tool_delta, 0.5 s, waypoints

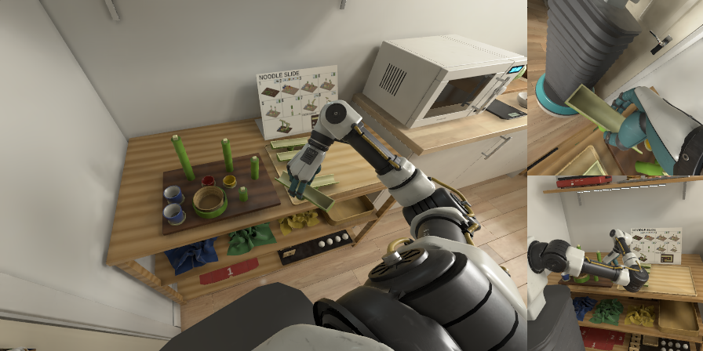R 125 485 372, -1 100 0, -67 0 -74, 37, tips 15 18 124, 24 71 125, 6 71 124, -10 43 56, -22 42 51. Base. Head -29 47. Camera 1451, 1 75 66, 100 -2 0

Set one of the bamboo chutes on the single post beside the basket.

R502498500500500500486t501512499i500495499m500493498r500500500l500500500 B484453586
